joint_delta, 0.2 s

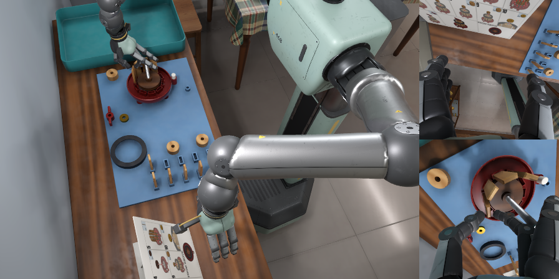R joints 105 49 -127 84 -69 19 -30, 536 -381 157, -12 6 -99, -89 43 14, 13, tips 0 -16 145, 23 93 137, 0 14 146, -23 97 134. L joints -40 136 36 100 -70 31 -135, 533 358 347, 0 0 -100, 0 -100 0, 126, tips 0 76 145, 23 -74 147, 0 -74 147, -23 -74 147. Torso joints 804. Base. Camera 664 555 1183, -23 -44 -87, -91 40 4

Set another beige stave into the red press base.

R543505516524456511509501t500500500i500510491m500501500r500504496 B500500500
